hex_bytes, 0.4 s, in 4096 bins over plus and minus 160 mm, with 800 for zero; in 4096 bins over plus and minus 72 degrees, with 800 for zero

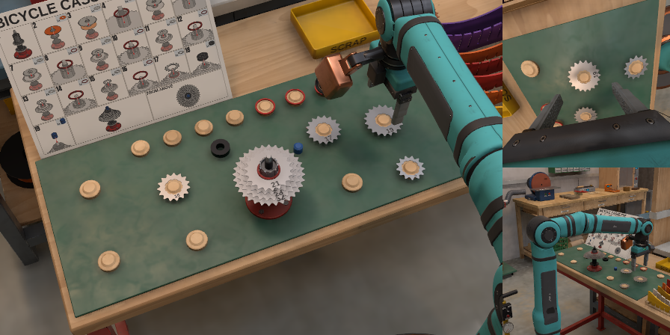R 242 1056 838, -1 100 -1, 37 0 -93, 92. Camera 1143, -2 84 54, 100 2 0

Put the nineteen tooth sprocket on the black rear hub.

8487E39D98008008002A7
